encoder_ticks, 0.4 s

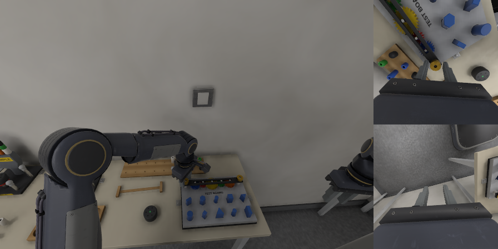R joints 1 2 -50 97 -12 67 -34, 268 -527 152, 0 0 -100, 21 98 0, 37. L joints -31 44 6 90 -24 60 99, 436 -39 69, -1 0 -100, -75 66 0, 37. Torso joints 410. Base. Camera 59 -10 659, 79 -7 -60, -9 -100 0
2055,2068,1485,3151,1907,2810,1659,37,1700,2553,2122,3076,1779,2728,3177,37,410,0,0,2048

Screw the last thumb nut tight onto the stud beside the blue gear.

2055,2067,1485,3150,1906,2811,1660,37,1647,2548,2047,3081,1831,2708,3473,0,410,0,0,2048
